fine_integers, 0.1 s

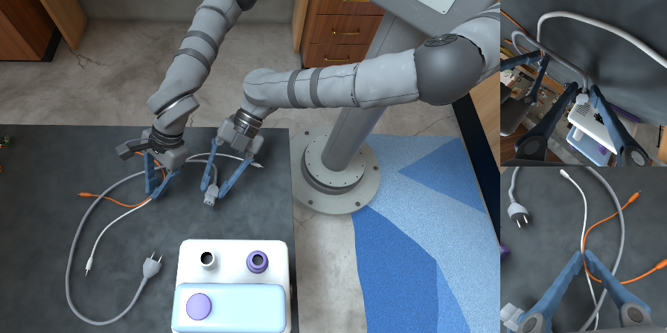R 818 -130 17, 50 5 -87, 10 -100 0, 2. L 715 -28 41, 80 17 -58, -46 80 -39, 24. Camera 846 227 719, -31 -31 -90, -72 69 1
81830,-12994,1683,-30061,-1495,-8081,198,71479,-2850,4113,-7665,20525,-1608,2434

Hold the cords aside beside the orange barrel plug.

82821,-14714,1677,-30055,-1495,-8088,0,71546,-1704,4361,-8056,21093,-1003,15
